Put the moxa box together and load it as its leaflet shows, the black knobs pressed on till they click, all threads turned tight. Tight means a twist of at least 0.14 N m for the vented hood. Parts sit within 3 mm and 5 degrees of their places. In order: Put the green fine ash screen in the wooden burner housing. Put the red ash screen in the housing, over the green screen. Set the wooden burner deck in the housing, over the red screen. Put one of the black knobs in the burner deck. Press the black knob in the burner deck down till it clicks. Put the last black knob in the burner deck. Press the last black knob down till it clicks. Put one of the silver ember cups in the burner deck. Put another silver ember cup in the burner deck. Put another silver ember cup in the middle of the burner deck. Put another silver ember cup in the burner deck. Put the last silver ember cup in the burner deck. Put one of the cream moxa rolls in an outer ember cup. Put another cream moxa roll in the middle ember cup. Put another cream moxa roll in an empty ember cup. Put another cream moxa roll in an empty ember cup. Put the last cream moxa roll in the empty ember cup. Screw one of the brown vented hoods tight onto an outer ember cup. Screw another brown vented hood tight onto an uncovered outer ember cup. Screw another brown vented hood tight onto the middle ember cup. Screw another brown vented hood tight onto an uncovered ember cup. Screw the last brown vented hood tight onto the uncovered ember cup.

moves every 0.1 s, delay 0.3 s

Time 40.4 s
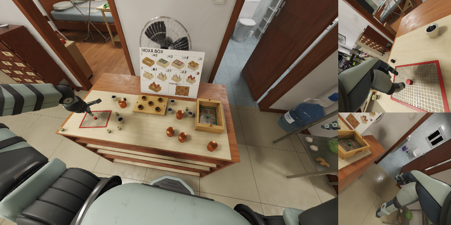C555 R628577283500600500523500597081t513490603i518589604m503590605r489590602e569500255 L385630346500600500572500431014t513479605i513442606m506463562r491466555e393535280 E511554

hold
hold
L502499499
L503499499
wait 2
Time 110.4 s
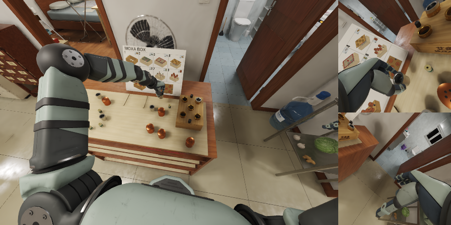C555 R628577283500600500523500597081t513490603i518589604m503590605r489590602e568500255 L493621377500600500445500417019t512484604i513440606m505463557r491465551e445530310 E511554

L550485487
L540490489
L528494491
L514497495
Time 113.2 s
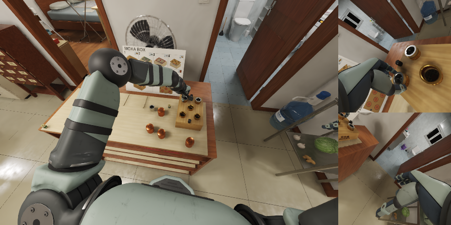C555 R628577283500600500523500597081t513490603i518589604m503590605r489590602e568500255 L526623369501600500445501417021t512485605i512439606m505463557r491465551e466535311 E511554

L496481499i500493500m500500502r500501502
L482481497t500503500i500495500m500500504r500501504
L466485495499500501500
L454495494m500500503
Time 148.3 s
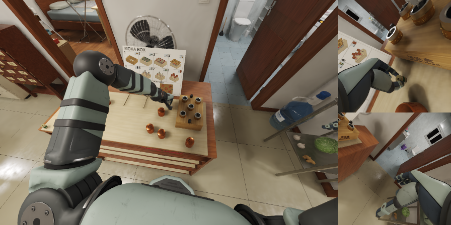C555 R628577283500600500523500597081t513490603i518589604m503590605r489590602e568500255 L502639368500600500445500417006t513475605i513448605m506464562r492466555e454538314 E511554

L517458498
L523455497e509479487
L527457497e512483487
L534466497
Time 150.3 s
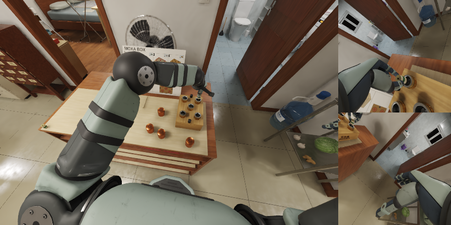C555 R628577283500600500523500597081t513490603i518589604m503590605r489590602e568500255 L545614366501600500444500417006t513474604i513448605m506464560r492466553e482534304 E511554

L499509499
L499506499
hold
hold
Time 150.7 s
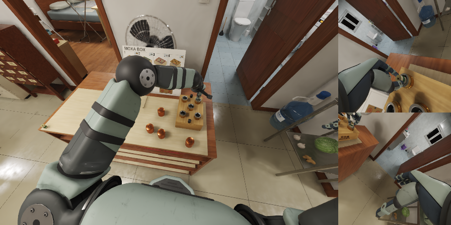C555 R628577283500600500523500597081t513490603i518589604m503590605r489590602e568500255 L545619366502600499444500417006t513474604i513448605m506464560r492466553e482537305 E511554

L499499499t501497500i500503500
L499498499t500499500i500501500
Lt500501500i500500499
Li500499500
Lt500501500i500499500
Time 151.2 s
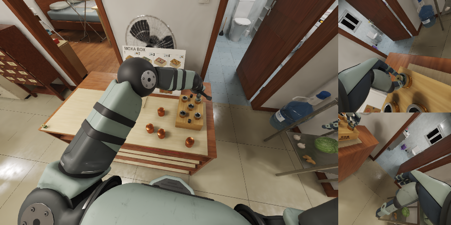C555 R628577283500600500523500597081t513490603i518589604m503590605r489590602e568500255 L545620366502600499444500417006t513475605i513448606m506464560r492466553e482537306 E511554

Lt500501500i500498500
Lt500503500i500497500
L498496499t500505500i500494500m500500501r500500501
L496487498t500504500m500500502r500500502
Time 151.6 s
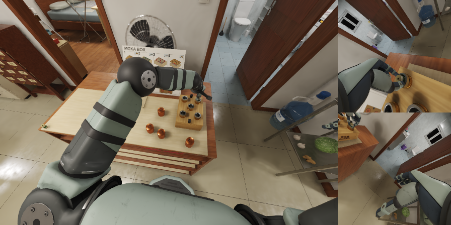C555 R628577283500600500523500597081t513490603i518589604m503590605r489590602e568500255 L545620366502600499444500417008t512476605i513447606m506464559r492466553e482537305 E511554

L490479497
L472483493501500501500m500500502r500500502
L454493489
L443500487500500501500
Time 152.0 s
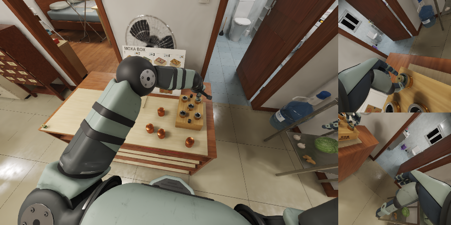C555 R628577283500600500523500597081t513490603i518589604m503590605r489590602e567500255 L544616366502600499444500417015t512480605i513441606m506464561r492466554e480534304 E511554

L442503486
L443504486e458485500
L444505486e457489500
L444506487500500501500e458491498
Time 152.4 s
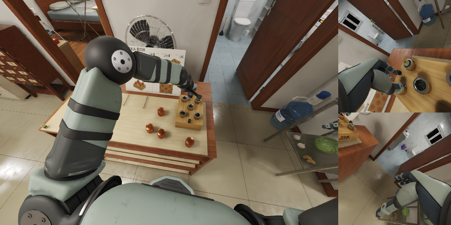C555 R628577283500600500523500597081t513490603i518589604m503590605r489590602e568500255 L523614361500600500444500417016t512481605i513441606m506464562r492466555e465523304 E511554

L443506487
L443506487
L443507486
L443507486
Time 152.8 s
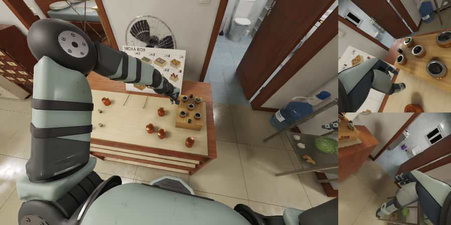C555 R628577283500600500523500597081t513490603i518589604m503590605r489590602e568500255 L503617356500600500444500417016t512481605i513441606m506464562r492466555e447519302 E511554

L443507487
L444506487
L443506486
L443507486
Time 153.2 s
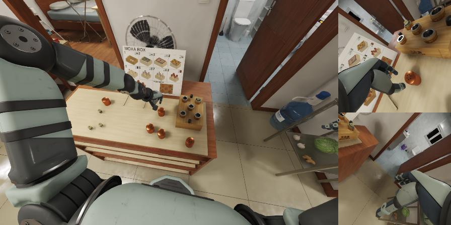C555 R628577283500600500523500597081t513490603i518589604m503590605r489590602e568500255 L480620351500600500444500417016t512481605i513441606m506464562r492466555e429518298 E511554

L443507486
L444507487e460511473
L445506486e465511472
L445507486e472508473
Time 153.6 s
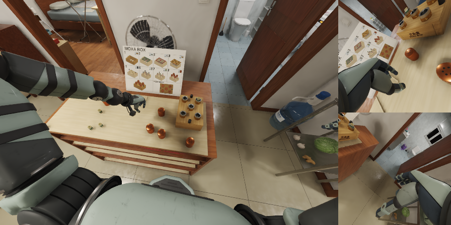C555 R628577283500600500523500597081t513490603i518589604m503590605r489590602e569500255 L456623346500600500444500417016t512481605i513441606m506464562r492466555e410521288 E511554

L445507486e487501481
L444507486e499494491
L445506487e506493500
L445506487e506497506
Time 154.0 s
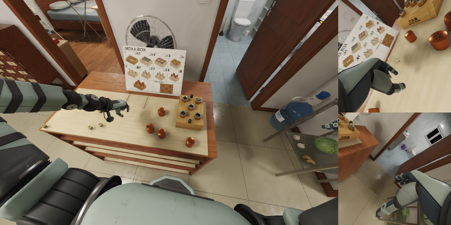C555 R628577283500600500523500597081t513490603i518589604m503590605r489590602e569500255 L434625341500600500444501417016t512481605i513441606m506464562r492466555e399524277 E511554

L447507487e504502510
L456505489e502505510
L469503491e501506508
L484501495
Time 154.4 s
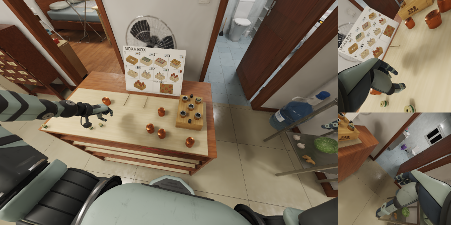C555 R628577283500600500523500597081t513490603i518589604m503590605r489590602e569500255 L410628335500600500444500417016t512481605i513441606m506464562r492466555e400523279 E511554

hold
hold
hold
hold
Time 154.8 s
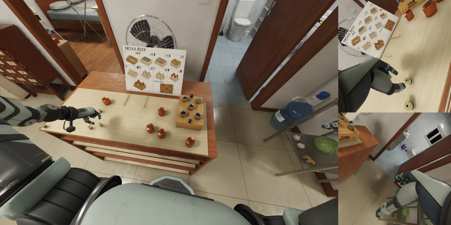C555 R628577283500600500523500597081t513490603i518589604m503590605r489590602e569500255 L399629333500600500444500417016t512481605i513441606m506464562r492466555e401524280 E511554

hold
L501499499
L502499499
hold
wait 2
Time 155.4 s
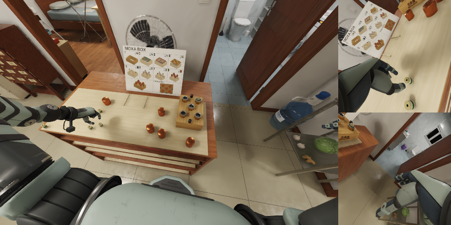C555 R628577283500600500523500597081t513490603i518589604m503590605r489590602e569500255 L400629333500600500444500417016t512481605i513441606m506464562r492466555e401524280 E511554

L501509499
L501519499
L501523499
L500520500
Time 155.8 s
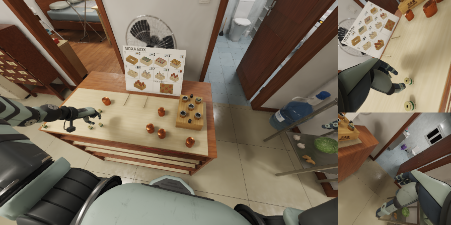C555 R628577283500600500523500597081t513490603i518589604m503590605r489590602e569500255 L400631333500600500444500417016t512481605i513441606m506464562r492466555e400525281 E511554

L500512499
hold
hold
L501498499
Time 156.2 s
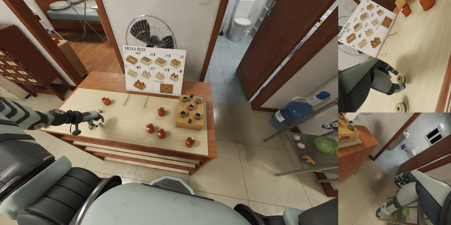C555 R628577283500600500523500597081t513490603i518589604m503590605r489590602e569500255 L400639333500600500444500417016t512481605i513441606m506464562r492466555e397531283 E511554

hold
hold
Lt501495500i500504500
L500499500t500494500i500506500
Lt500494500i500506500
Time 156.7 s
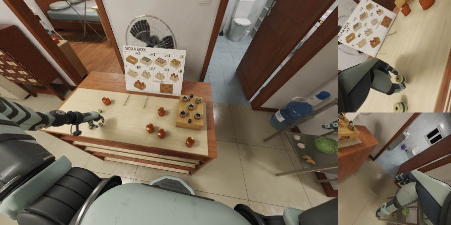C555 R628577283500600500523500597081t513490603i518589604m503590605r489590602e569500255 L400639333500600500444500417016t512481605i513441606m506464562r492466555e397531283 E511554

Lt500495500i500506500
Lt500495500i500506500
Lt500497499i500503499
Li501503498m500500499r500500499
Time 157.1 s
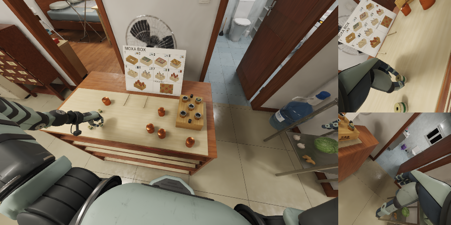C555 R628577283500600500523500597081t513490603i518589604m503590605r489590602e569500255 L400639333500600500444500417007t513475605i513447606m506464562r492466555e397531283 E511554

Lm500500498r500500498
L502493499
L504481499t501496499m500500498r500500498
L514469501
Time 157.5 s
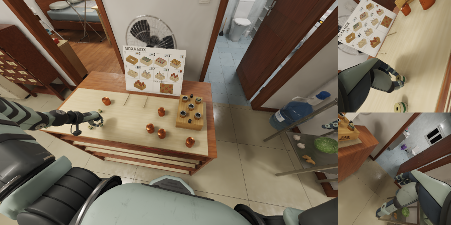C555 R628577283500600500523500597081t513490603i518589604m503590605r489590602e569500255 L400639333500600500444500417007t512475605i513448605m506464561r492466555e397531283 E511554

L529464503e529468501
L544469505e538469508
L553480507e536477511
L557489508e532484511
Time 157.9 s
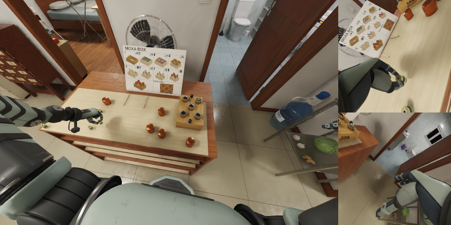C555 R628577283500600500523500597081t513490603i518589604m503590605r489590602e569500255 L406628334500600500444500417006t513474605i513448605m506464560r492466553e405522283 E511554

L556492508e531487510
L556493507e533489510
L557492508e535490510
L557492508e537491509
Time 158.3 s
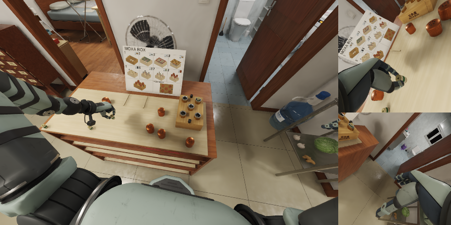C555 R628577283500600500523500597081t513490603i518589604m503590605r489590602e568500255 L428623337500600500444500417006t513474605i513448605m506464560r492466553e418514287 E511554

L556492508
L557492507
L557491508
L556492507
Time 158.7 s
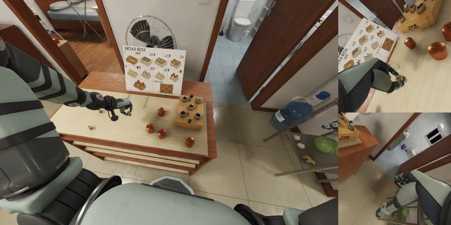C555 R628577283500600500523500597081t513490603i518589604m503590605r489590602e568500255 L452620341500600500444499417006t513474605i513448605m506464560r492466553e434510290 E511554

L556492507
L557492508e538500498
L556492508e535502498
L556492508
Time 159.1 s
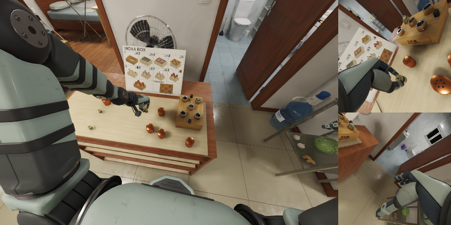C555 R628577283500600500523500597081t513490603i518589604m503590605r489590602e568500255 L475617344499600500444499417006t513474605i513448605m506464560r492466553e452508291 E511554

L555492507
L556492507
L556492507e525510501
L555493508e515513508
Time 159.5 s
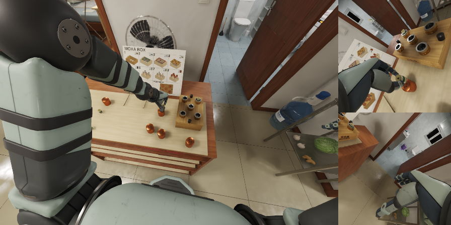C555 R628577283500600500523500597081t513490603i518589604m503590605r489590602e568500255 L499614348499600500444499417006t513474605i513448605m506464560r492466553e467510289 E511554

L554495508e511517514
L547498507e512518514
L537499505e511516512
L523499502e507512508
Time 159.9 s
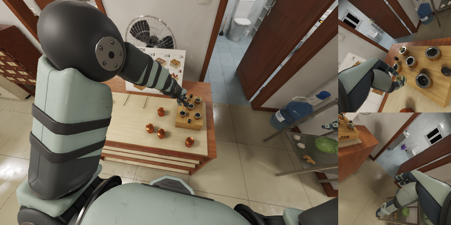C555 R628577283500600500523500597081t513490603i518589604m503590605r489590602e568500255 L522611352499600499444499417006t513474605i513448605m506464560r492466553e475514291 E511554

L509499500
hold
hold
L498499499500500499500
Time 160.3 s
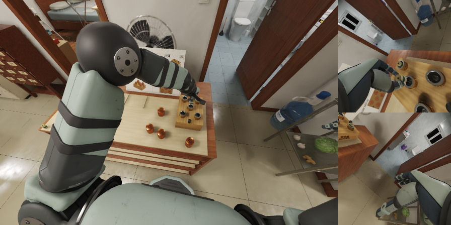C555 R628577283500600500523500597081t513490603i518589604m503590605r489590602e567500255 L533611353499600499445499417006t513474605i513448605m506464560r492466553e478519294 E511554

hold
hold
hold
hold
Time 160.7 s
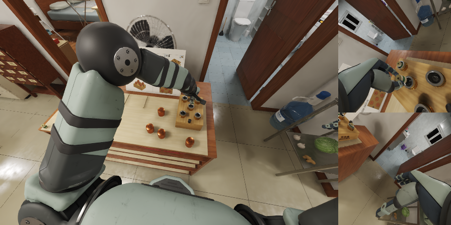C555 R628577283500600500523500597081t513490603i518589604m503590605r489590602e568500255 L533611353500600500444499417006t513474605i513448605m506464560r492466553e478519294 E511554

L497500499
hold
L497499500
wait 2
L499506500
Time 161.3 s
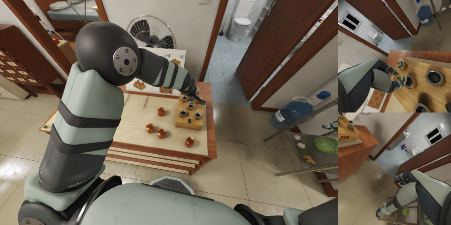C555 R628577283500600500523500597081t513490603i518589604m503590605r489590602e568500255 L533611353500600500444500417006t513474605i513448605m506464560r492466553e477519295 E511554

L498512500499500500500
L498515500
L498514500
L499512499
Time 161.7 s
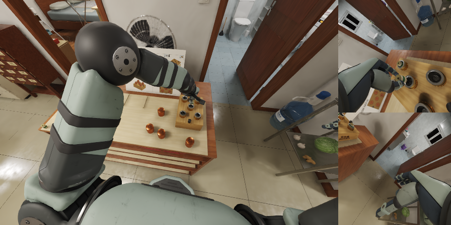C555 R628577283500600500523500597081t513490603i518589604m503590605r489590602e568500255 L533614354500600499444499417006t513474605i513448605m506464560r492466553e478520296 E511554

L499511499
L499506499
L498502499
hold
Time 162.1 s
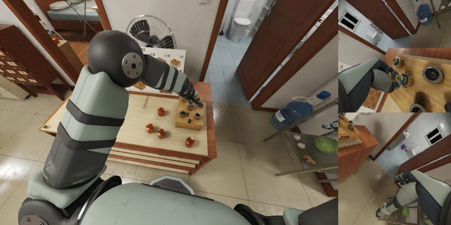C555 R628577283500600500523500597081t513490603i518589604m503590605r489590602e568500255 L533619354500600498444499417006t513474605i513448605m506464560r492466553e479523298 E511554

hold
L499499499
Lt501497499i500502500
Lt500499500i500501500
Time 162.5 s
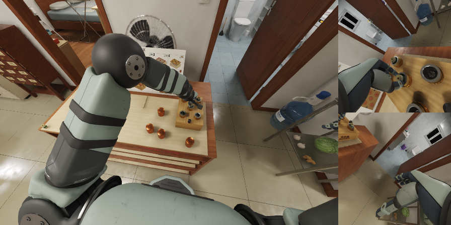C555 R628577283500600500523500597081t513490603i518589604m503590605r489590602e568500255 L532620354500600499444499417006t513474605i513448605m506464560r492466553e479523298 E511554

Lt500501500i500500499
L499498499i500500499
Lt500501500i500499500
L499499499t500501500i500498501
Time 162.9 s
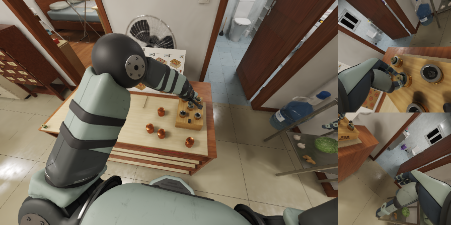C555 R628577283500600500523500597081t513490603i518589604m503590605r489590602e568500255 L532620354500600499444499417007t513475605i513447605m506464560r492466553e479523298 E511554

Lt500503500i500497500
Lt500505500i500496500m500500501r500500501
L498497499m500500502r500500502
L496487499i499497500
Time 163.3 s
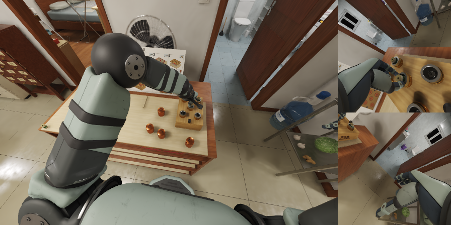C555 R628577283500600500523500597081t513490603i518589604m503590605r489590602e568500255 L533620354500600499444499417009t512476605i513445605m506464560r492466553e479523298 E511554

L490479498r500500502
L472483494501500500500m499500501
L453494491
L443501490
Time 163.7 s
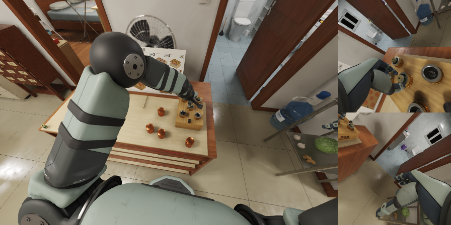C555 R628577283500600500523500597081t513490603i518589604m503590605r489590602e568500255 L532617353500600499444499417015t512481605i513441605m506464561r492466554e477520296 E511554

L442504490500500500500
L443506490
L443507489
L444506489
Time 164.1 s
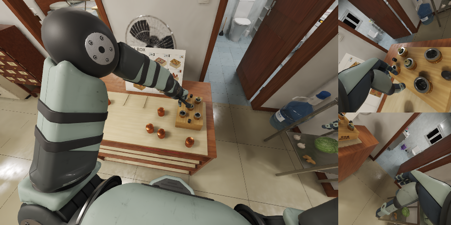C555 R628577283500600500523500597081t513490603i518589604m503590605r489590602e568500255 L513614350500600500444500417016t512481605i512441605m505464562r492466555e463513295 E511554

L443506490
L442506490
L443507490
L443507489
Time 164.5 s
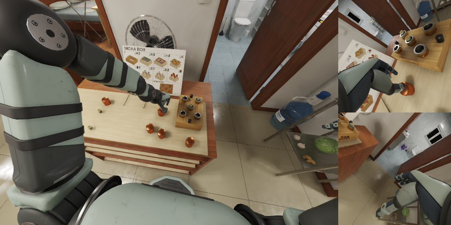C555 R628577283500600500523500597081t513490603i518589604m503590605r489590602e568500255 L490617346500600500444500417016t512481605i512441605m505464562r492466555e446511294 E511554

L443506489
L443506490
L443507489500500501500
L443507489
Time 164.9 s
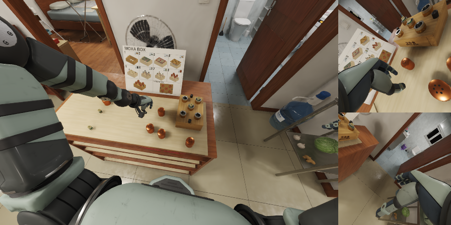C555 R628577283500600500523500597081t513490603i518589604m503590605r489590602e568500255 L467620342500600500444500417016t512481605i512441605m505464562r492466555e427512291 E511554

L444506489
L444506490e475507485
L444506490e490503494
L443506490e500503504
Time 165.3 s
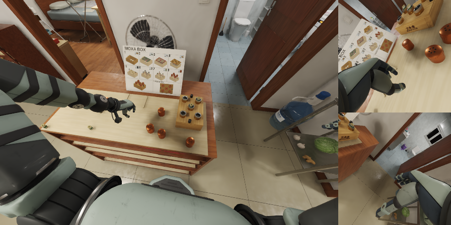C555 R628577283500600500523500597081t513490603i518589604m503590605r489590602e569500255 L440623338500600500444500417016t512481605i512441605m505464562r492466555e411516283 E511554

L444506489e498506506
L444506489e493510507
L444506489e486514502
L444506489e481517497
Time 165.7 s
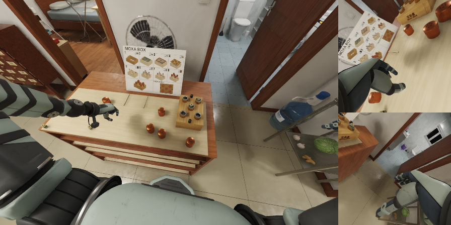C555 R628577283500600500523500597081t513490603i518589604m503590605r489590602e569500255 L420625334500600500444500417016t512481605i512441605m505464562r492466555e408518282 E511554

L446506490e482520500
L457505491e486517501
L471503494e488513499
L485501497e493506498
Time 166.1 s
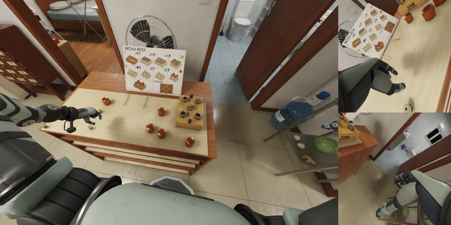C555 R628577283500600500523500597081t513490603i518589604m503590605r489590602e569500255 L397628330500600500444500417016t512481605i512441605m505464562r492466555e402524282 E511554

Le498502499
hold
hold
hold
